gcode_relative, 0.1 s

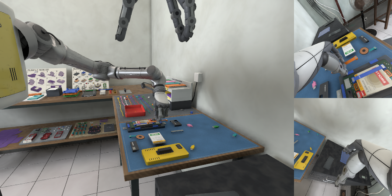R 515 -68 408, 0 0 -100, 100 0 0, 104, tips 9 -10 133, 25 112 135, 7 113 135, -11 113 131. L 570 336 55, -13 -7 -99, -24 97 -3, 0, tips 18 -42 123, 19 -60 124, 7 -48 71, -11 -45 64. Base. Camera 491 -381 364, 4 97 -25, 100 -4 -2

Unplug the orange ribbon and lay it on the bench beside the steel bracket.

T2 G91 G1 X17.6 Y-13.6 Z0.2 A0.0 B0.0 C0.0 S0.4
